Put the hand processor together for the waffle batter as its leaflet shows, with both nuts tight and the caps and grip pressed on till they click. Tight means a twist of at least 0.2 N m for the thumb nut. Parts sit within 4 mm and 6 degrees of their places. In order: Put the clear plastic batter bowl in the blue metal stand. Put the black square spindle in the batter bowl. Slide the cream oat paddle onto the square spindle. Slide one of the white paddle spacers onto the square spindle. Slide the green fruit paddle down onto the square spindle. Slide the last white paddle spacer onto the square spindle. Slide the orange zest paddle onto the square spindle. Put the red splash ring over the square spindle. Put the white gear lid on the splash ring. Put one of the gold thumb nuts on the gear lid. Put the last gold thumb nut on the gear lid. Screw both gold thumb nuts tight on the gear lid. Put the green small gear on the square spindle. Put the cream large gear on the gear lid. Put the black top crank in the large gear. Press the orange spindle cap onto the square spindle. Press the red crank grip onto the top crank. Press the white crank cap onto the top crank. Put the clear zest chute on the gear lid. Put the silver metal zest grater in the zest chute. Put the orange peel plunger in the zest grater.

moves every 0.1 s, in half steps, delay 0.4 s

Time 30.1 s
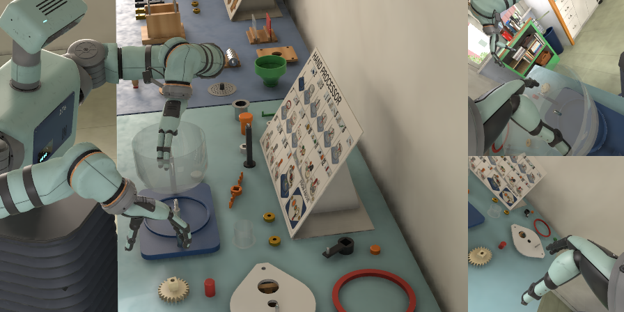C533 R459714510500600500599500511080t513490603i518589604m503589605e364686499 L458727601496600507514494599081t512520596i518390590m503380587e476715685

L498544503
L498536503
L498526503
L499512502
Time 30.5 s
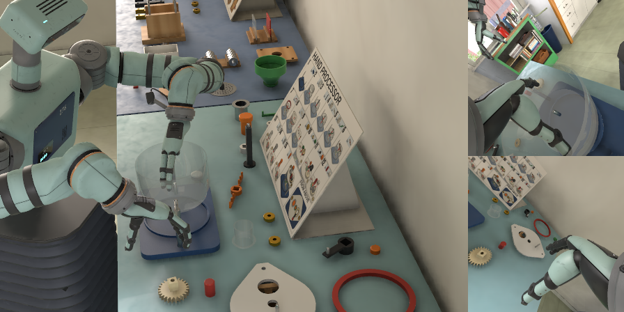C533 R459714510500600500599500511080t513490603i518589604m503589605e364686499 L458740600496600507514494599081t512520596i518390590m503380587e475725687

L499500502
hold
hold
L499500502498500506500
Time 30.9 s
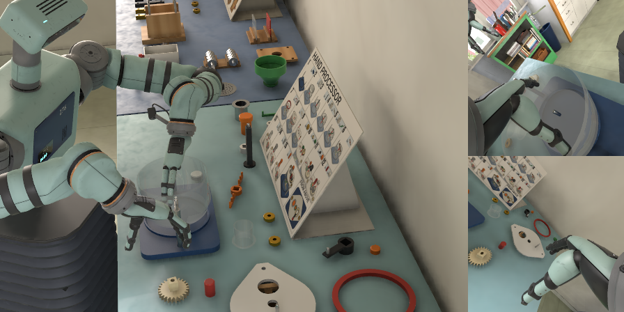C533 R459714510500600500599500511080t513490603i518589604m503589605e364686499 L458748601496600507514494599081t512520596i518390590m503380587e474730688

L499504502499500512500
L499504502
L499502502499500502500
L499502502
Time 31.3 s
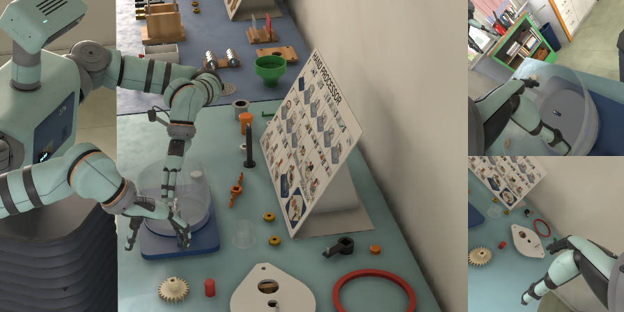C533 R459714510500600500599500511080t513490603i518589604m503589605e364686499 L458748600496600507514494599081t512520596i518390590m503380587e474730687

L498504503
L498504503
L499504502
hold
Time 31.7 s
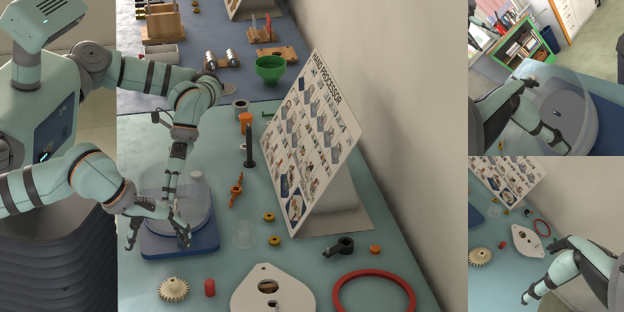C533 R459714510500600500599500511080t513490603i518589604m503589605e364686499 L458750600490599506514495599081t512520596i518390590m503380587e473732688

hold
hold
L498496503
hold
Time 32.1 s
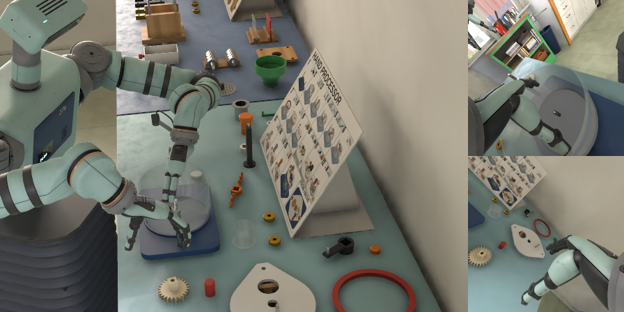C533 R459714510500600500599500511080t513490603i518589604m503589605e364686499 L458752600490599506514495599081t512520596i518390590m503380587e473733688

L498496503
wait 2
Lt501505498i500507505m501515508
Lt501501502i500513509m501520513
Lt500498503i500513509m501520513
L498498503i500511507m500514509
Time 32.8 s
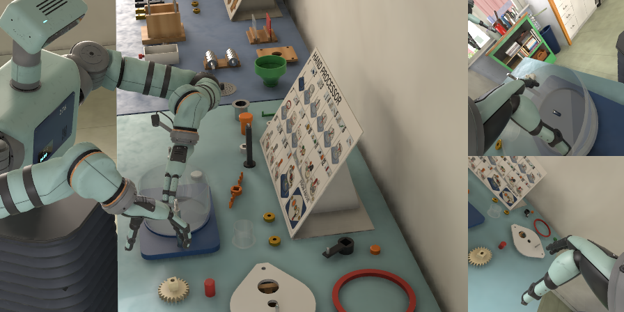C533 R459714510500600500599500511080t513490603i518589604m503589605e364686499 L458752600490599506514495599081t512520596i518390590m503380587e473733688

L498486503t500497501i500504503m500506504
L498466503t500497501i500503502m500505503e506484492
L499444502t500498501i500501500m500502500e509468490
L499426502t500492502i500512504m500508502e513448487
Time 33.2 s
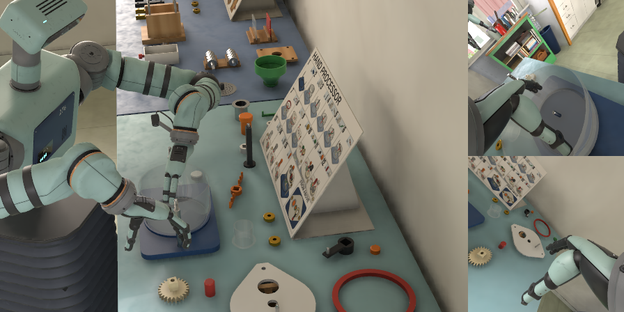C533 R459714510500600500599500511080t513490603i518589604m503589605e364686499 L458752600490599506514495599081t513520598i518401598m504397598e473733688

L499422502t500505498i500501501m500501501e512444489
L498430503t500500501i500498500e509452490
L498450503t500488503i500504501m500503501
Lt500498501i500498499m500499500
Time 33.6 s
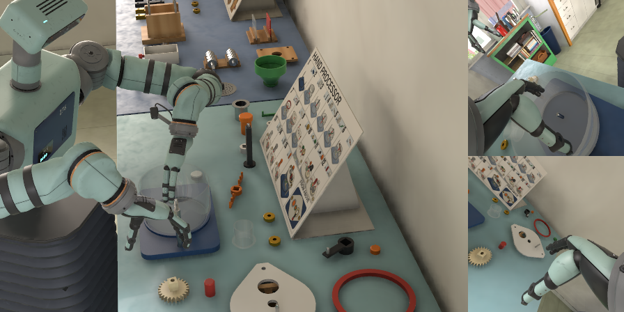C533 R459714510500600500599500511080t513490603i518589604m503589605e364686499 L457743600490599506514495599081t513516600i518407602m504406602e475725687

L499494502
Lt500506498
hold
Lm500501500
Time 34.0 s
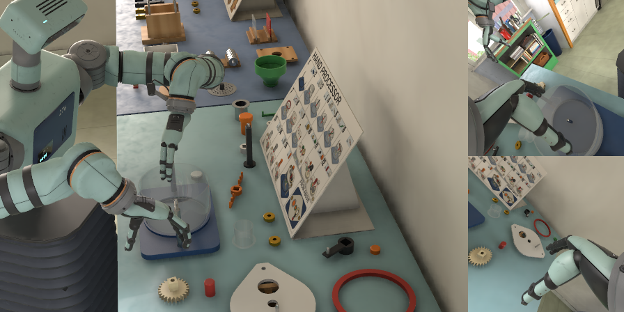C533 R459714510500600500599500511080t513490603i518589604m503589605e364686499 L457730600490599506514495599081t513509603i518411604m504409604e476718685

Lt500500501i498501501m500515500
Lt500498501i497503501m500541490
Lt500496502i496504502m501551471
Li497503501m502536463
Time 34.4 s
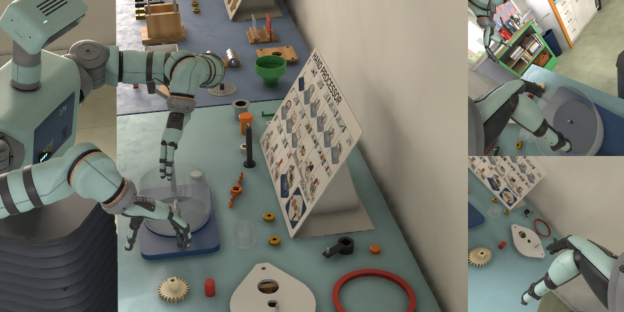C533 R459714510500600500599500511080t513490603i518589604m503589605e364686499 L457730600490599506514495599081t513514601i518407602m504406604e476718685

Lm501516474
hold
Lm500502494
Lm500501495
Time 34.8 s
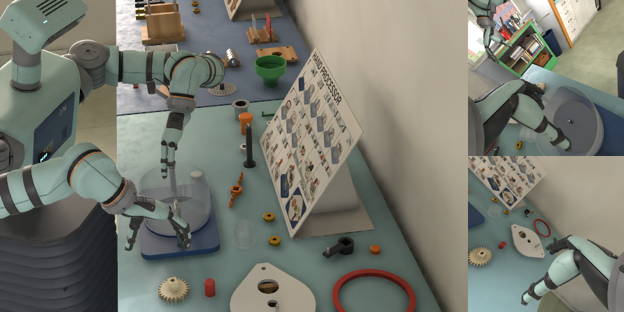C533 R459714510500600500599500511080t513490603i518589604m503589605e364686499 L457731600490599506514495599064t513511603i514410603m504459578e476718685

L507496514t500495501i499510501
L524498533t500489501i499516501
L544498556498496499500t500488501i500515501
L562498580498490496500t500488500i500513500
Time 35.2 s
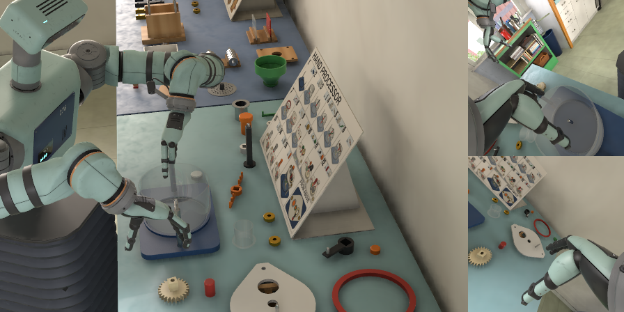C533 R459714510500600500599500511080t513490603i518589604m503589605e364686499 L457731600490599506514495599061t513511603i513411604m505463564e476718685

L575498596497488493500t500488500i500511500e478512589
L581498605497486493500t500488500i500505500e471512594
L586498609497484493500t500499500e466506590
L588498610498482492500t500491499i501511498m500500499e462504581
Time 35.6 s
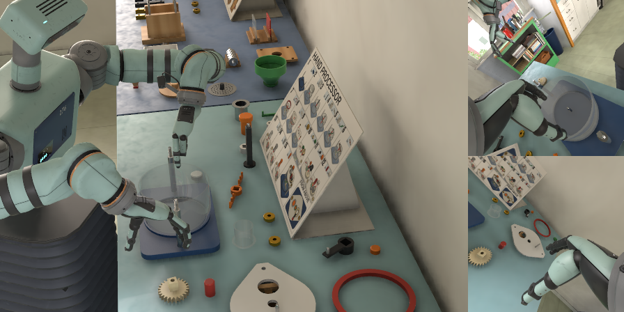C533 R459714510500600500599500511080t513490603i518589604m503589605e364686499 L467731612491600505510496599039t513498605i513429605m505463563e475718698

L585498606498484492500t500500499i500502500m501500500
L577500598497488493500t500496500
L563500581501492496500t501489499i501509499m500500499
L547498559502496497500t500498500i500499500m499500500
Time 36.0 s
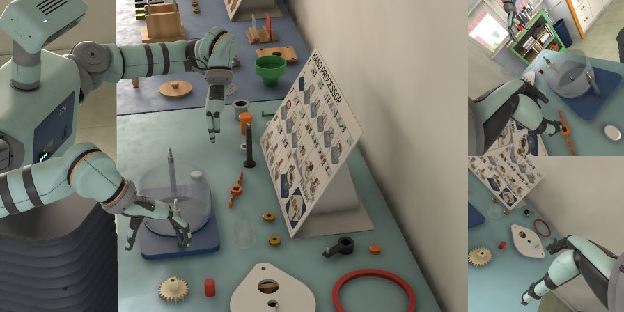C533 R459714510500600500599500511080t513490603i518589604m503589605e364686499 L486731635496600501498499600026t513489605i513437605m505463562e467720718

L530496535
L510498514m500500501
hold
hold
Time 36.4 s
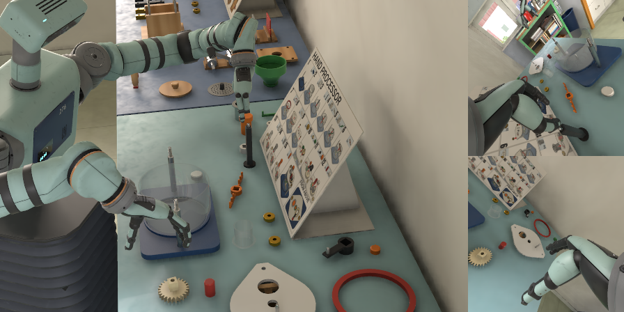C533 R459714510500600500599500511080t513490603i518589604m503589605e364686499 L500731653499600499492500600015t513481604i513443605m505464562e461720727

L499496502
hold
L499510502500496500500
L499532502500494500500
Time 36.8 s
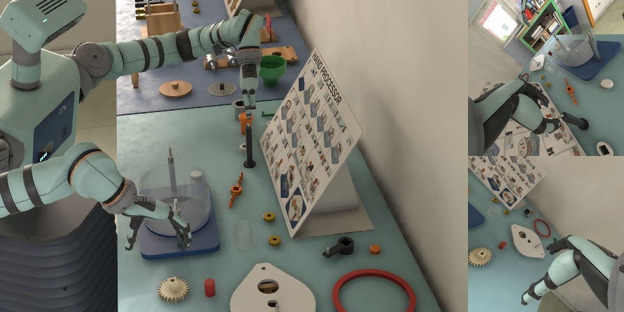C533 R459714510500600500599500511080t513490603i518589604m503589605e364686499 L502731655500600500492500600022t513484604i513437605m505464562e461719728

L499544502500494500500e492538502
L497546501
L497538501500498500500
L497528501
L499518502
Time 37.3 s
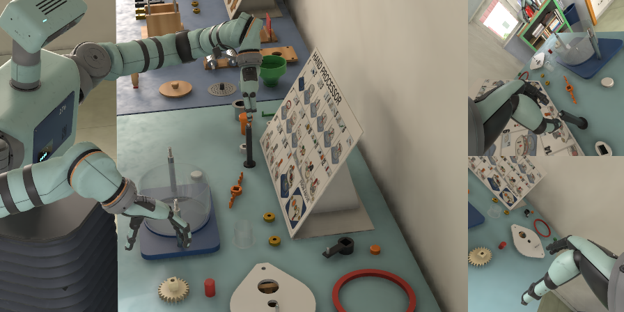C533 R459714510500600500599500511080t513490603i518589604m503589605e364686499 L502736655500600500489500599022t513485604i513437605m505464562e459724729

hold
L497498501
hold
hold
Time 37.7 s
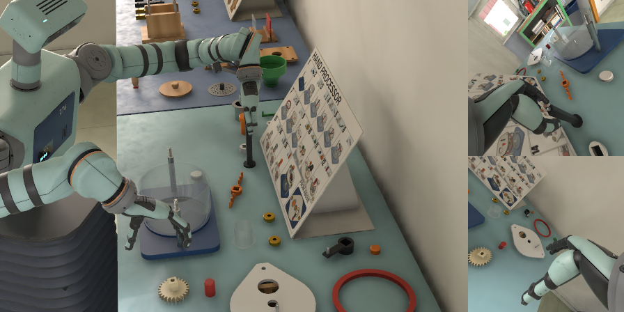C533 R459714510500600500599500511080t513490603i518589604m503589605e364686499 L502744655499600500487500599022t513485604i513437605m505464562e458728729

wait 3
L498496499
hold
hold
L499498502
Lt500498500i500502500
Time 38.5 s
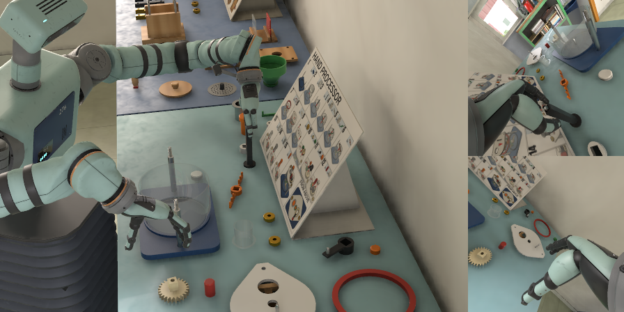C533 R459714510500600500599500511080t513490603i518589604m503589605e364686499 L502745655500600500487500599022t513484604i513437605m505464562e458728729

Lt500495500i500504500
hold
Li500504500
Lt500497500i500504500
hold
Lt500497500i500504500
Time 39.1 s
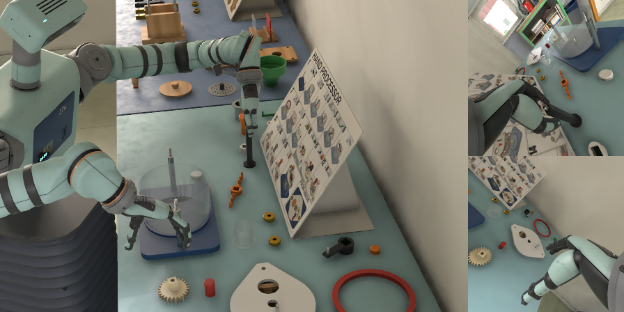C533 R459714510500600500599500511080t513490603i518589604m503589605e364686499 L502745655500600500487500599016t513481604i513440605m505464562e458728729

Lt500497500i500504500
Lt500497500i500504500
Lt500497500i500504500
Lt500497500i500504500
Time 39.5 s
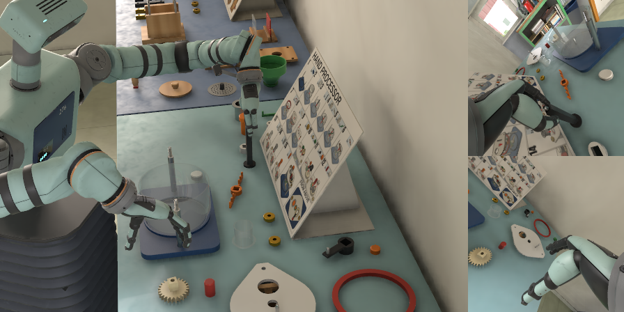C533 R459714510500600500599500511080t513490603i518589604m503589605e364686499 L502745655500600500487500599012t513478604i513444605m505464562e458728729

Lt500497500i500504500
Lt499497500i500504500
Lt499500500i500501500
Lt500496499i501505498m500500499
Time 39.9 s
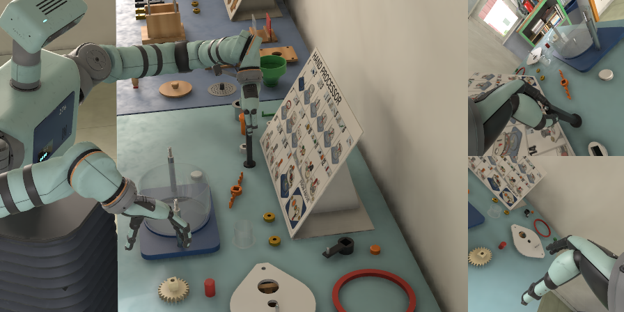C533 R459714510500600500599500511080t513490603i518589604m503589605e364686499 L502745655500600500487500599006t513475604i513448605m505464562e458728729

Lt501492498i501508497m500500497
Lt501490497i501509497
Lt501490497m500500497
L497492501t501489497i501509497m500500497
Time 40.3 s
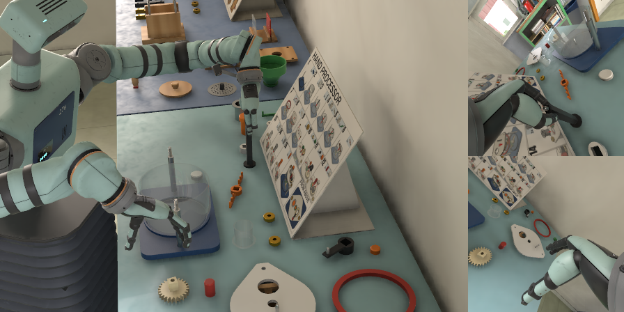C533 R459714510500600500599500511080t513490603i518589604m503589605e364686499 L502745655500600500487500599005t513474604i513450605m505464562e458728729

L497472501t501490497i502510497
L497450501m500500497
L495428497
L491410489
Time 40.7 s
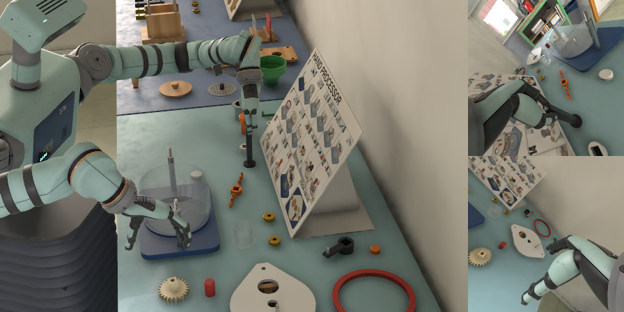C533 R459714510500600500599500511080t513490603i518589604m503589605e364686499 L502744655500600500487500599003t513473604i513451605m505463559e458728729

L479396471m500500498
L463392451
L446404427e535448449
L435424410498500499500t502490497m500499498e536458435
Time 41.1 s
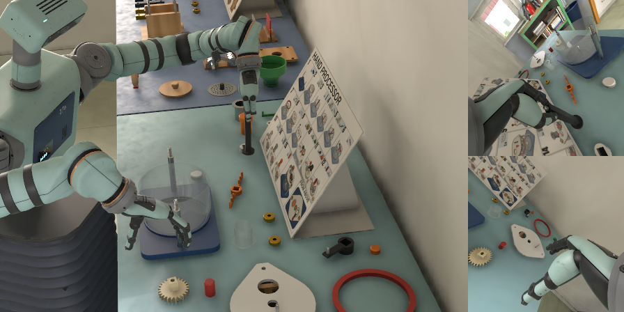C533 R459714510500600500599500511080t513490603i518589604m503589605e364686499 L502732654500600500487500599003t513473604i514451605m505463556e460722728

L428444399e535462427
L423460392500500500500e533464416
L420476390506502502500e530464402
L421488389511504502500e525464389
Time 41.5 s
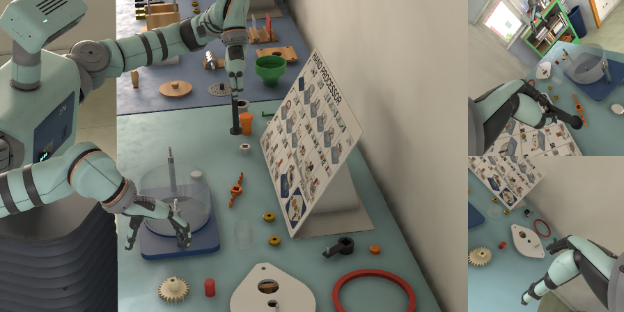C533 R459714510500600500599500511080t513490603i518589604m503589605e364686499 L491710638500600501487499599003t513473604i514451605m505463554e468706717

L422500387513504502500
L422514390516504501500
L433536406519506501500
L449556429518506502500
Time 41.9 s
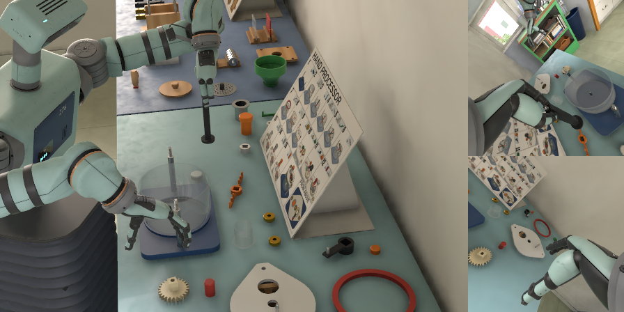C533 R459714510500600500599500511080t513490603i518589604m503589605e364686499 L474704613499600507488493599003t513473604i514451605m505462553e474696696

L472570462509502501500
L491576492
L498568503e509562501
L499552504
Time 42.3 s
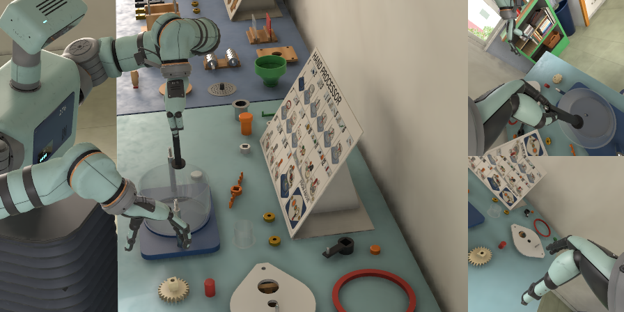C533 R459714509500600500599500511080t513490603i518589604m503589605e364686499 L460712593498598522492478597003t513473604i514451605m505462553e474691673

L497526501500502500500
L497506501
hold
hold
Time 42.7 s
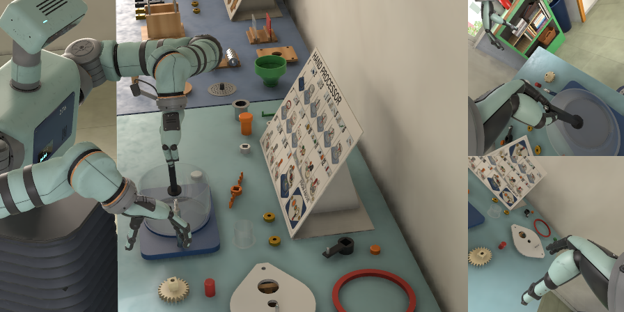C533 R459714510500600500599500511080t513490603i518589604m503589605e364686499 L459727591499598522492478597003t513473604i514451605m505462553e476701672

hold
hold
hold
L499496504
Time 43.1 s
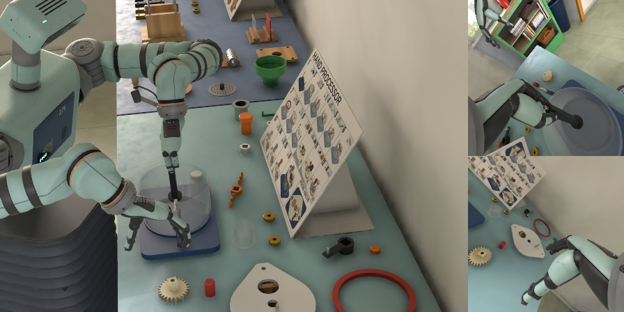C533 R459714510500600500599500511080t513490603i518589604m503589605e364686499 L459728591499597523493477597003t513473604i514451605m505462553e476702672

hold
hold
L498498503
hold
L498502503497498501500
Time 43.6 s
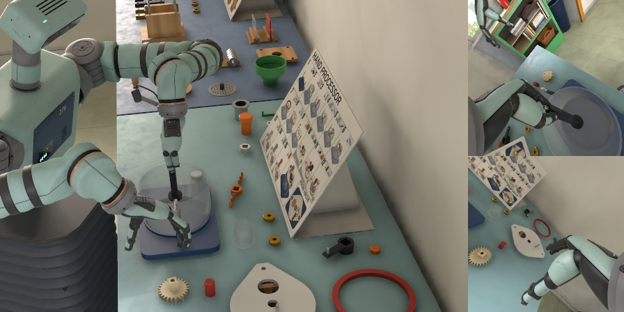C533 R459714510500600500599500511080t513490603i518589604m503589605e364686499 L459728591499597522493478597003t513473604i514451605m505462553e476702672

L496510502496496499500
L498512503496496499500
hold
L499498502
hold
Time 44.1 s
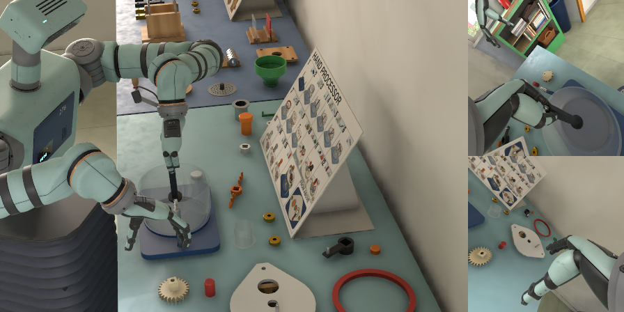C533 R459714510500600500599500511080t513490603i518589604m503589605e364686499 L459729591498598521492479597003t513473604i514451605m505462553e476703673

hold
L500504500
L501510498
L500510500
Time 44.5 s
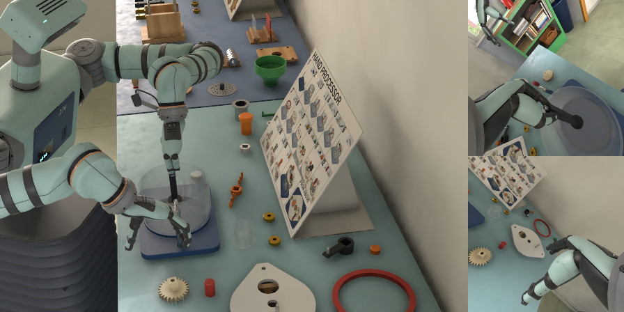C533 R459714510500600500599500511080t513490603i518589604m503589605e364686499 L459730591498598520491480598003t513473604i514451605m505462553e476705673

L499506502
L497502505
L497498508
L499498509
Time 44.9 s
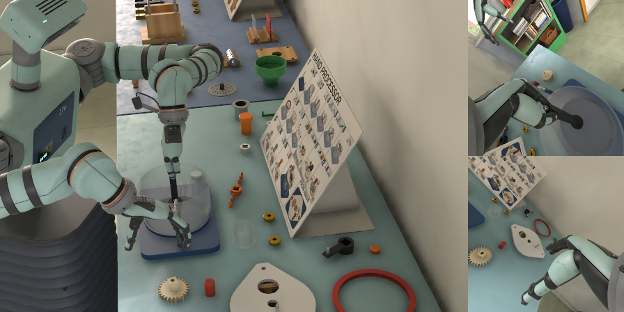C533 R459714510500600500599500511080t513490603i518589604m503589605e364686499 L459732591498598520491480598003t513473604i514451605m505462553e476706673

L499498509
L498498511496500499500
L497496515488500499500
L498496521483500500500
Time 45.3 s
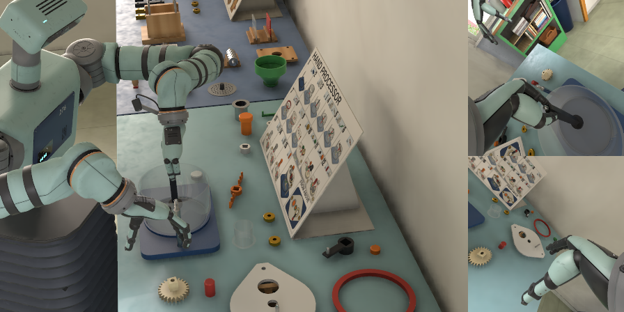C533 R459714510500600500599500511080t513490603i518589604m503589605e364686499 L459733592498598520491480598003t513473604i514451605m505462553e476707674

L499498523479500498500t503490497
L496500524477500499500
L496502524478500500500
L497502515488500499500
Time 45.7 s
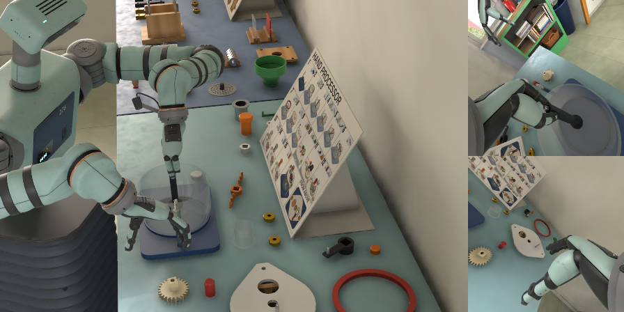C533 R459714510500600500599500511080t513490603i518589604m503589605e364686499 L459733594498599512490488599003t513473604i514451605m505462553e477710679

L499500504496500499500
hold
Lt500490497
L498496503
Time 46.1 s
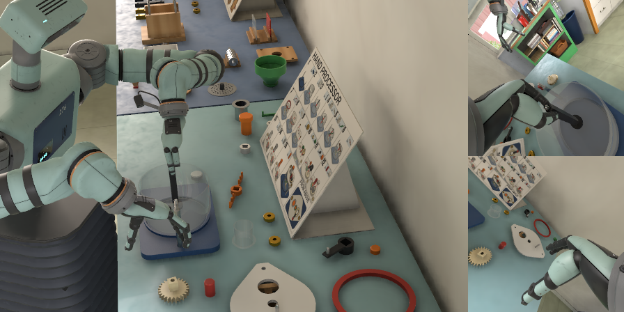C533 R459714510500600500599500511080t513490603i518589604m503589605e364686499 L459734598500600498490502599003t515473604i514451605m505462553e476717688

hold
L498496503
hold
hold
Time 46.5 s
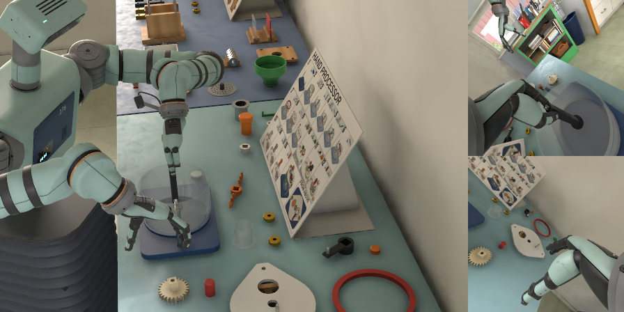C533 R459714510500600500599500511080t513490603i518589604m503589605e364686499 L459734597500600497490503599003t515473604i514451605m505462553e476718688

L496508502500502500500e498520496
L496518502500504500500
L499516502500504500500
L501512503
L499512502
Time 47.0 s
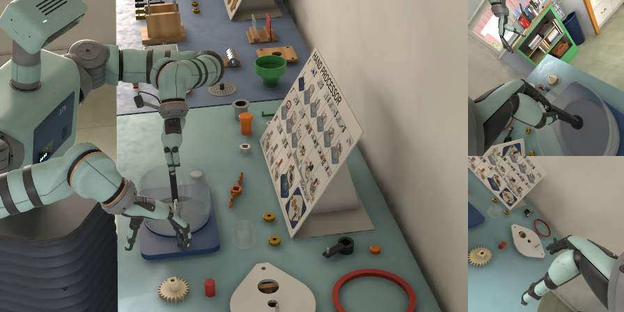C533 R459714510500600500599500511080t513490603i518589604m503589605e364686499 L459735597500600497491503600003t515473604i514451605m505462553e476719688

L498510503
L498504503
Lt499490497i501510496
hold
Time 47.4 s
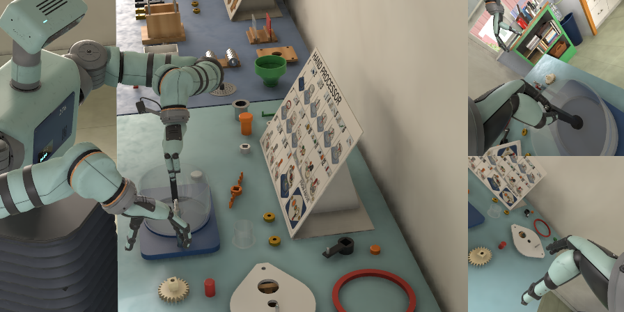C533 R459714510500600500599500511080t513490603i518589604m503589605e364686499 L459739597499600497493503600003t515473604i514451605m505462553e475722688

hold
hold
hold
L500498500
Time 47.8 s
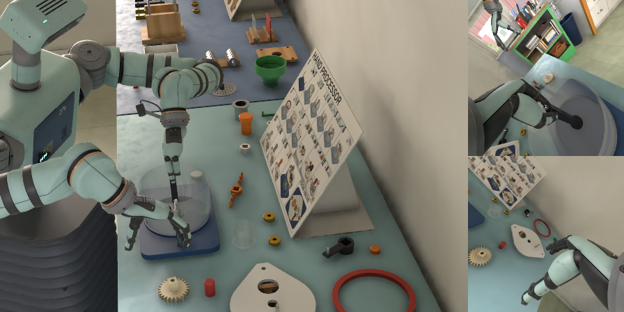C533 R459714510500600500599500511080t513490603i518589604m503589605e364686499 L459740598500600497493503600003t514473604i513451605m505462553e475723688

hold
hold
hold
Lt500495499i501505499
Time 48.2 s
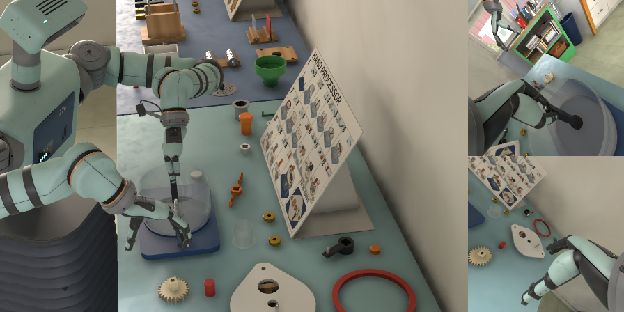C533 R459714510500600500599500511080t513490603i518589604m503589605e364686499 L459740597500600497493503600003t514473604i513451605m505462553e475723688

Lt500501500i500501500
Li500499500
Lt500501500i500499500
Lt500502500i500498500
Lt500503500i500497500
Lt500508500i500491500m500501503
L498496503m500502504
Lt499504500i499494500m500501506
Lm500500505
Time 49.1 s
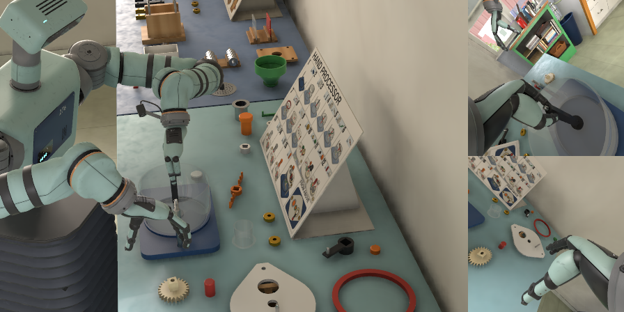C533 R459714510500600500599500511080t513490603i518589604m503589605e364686499 L459740597500600497493503600008t513476604i513448605m505462553e475723688

Lm500500505
Lm500500502
Lm500500502
hold
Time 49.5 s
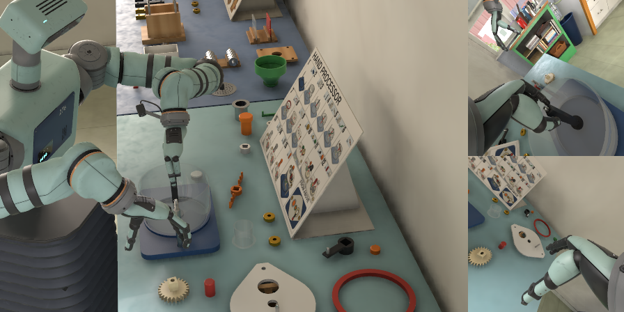C533 R459714510500600500599500511080t513490603i518589604m503589605e364686499 L459740597500600497493503600017t513482604i513440606m505464559e475723688

L499488502
L499470502
L498456503
L498452503
L499462502
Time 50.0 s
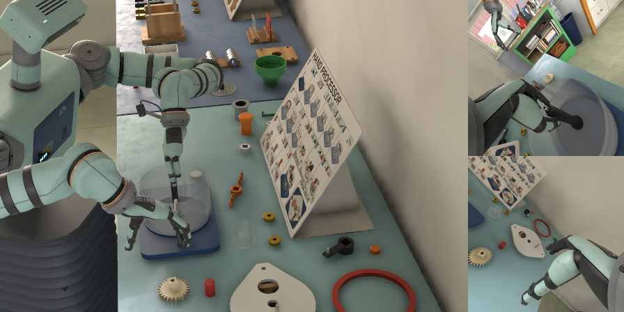C533 R459714510500600500599500511080t513490603i518589604m503589605e364686499 L459740597500600497493503600018t513482604i512440606m505464562e475723688

L499480502
hold
hold
hold
